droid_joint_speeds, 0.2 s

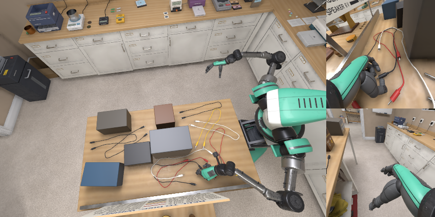R joints 94 132 -57 127 109 -54 45, 408 -457 106, 28 39 -88, 82 -57 1, 96, tips 15 -12 123, 21 106 124, 4 106 125, -13 107 122, -28 104 102. L joints 119 61 -93 103 68 -65 79, 658 240 13, 13 -32 -94, -90 -43 2, 13, tips 18 -27 107, 18 -67 108, 7 -43 74, -10 -41 64, -22 -40 58. Torso joints 100. Base. Camera 869 271 1110, -1 -43 -90, -99 12 -5

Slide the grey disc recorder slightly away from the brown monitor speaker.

[0.00, 0.00, 0.00, 0.00, 0.00, 0.00, 0.00, 0.00, 0.000, 0.000, 0.000, 0.000, 0.000, 0.000, 0.000, 0.000, 0.000, 0.000, 0.000, 0.000, 0.000, 0.000, 0.000, 0.14, 0.47, 0.18, 0.44, 0.16, -0.21, -0.03, 0.85, 0.000, 0.000, 0.000, 0.000, 0.000, 0.000, 0.000, 0.000, 0.000, 0.000, 0.001, 0.006, 0.000, 0.000, 0.000, 0.000, 0.000, 0.000, 0.00]
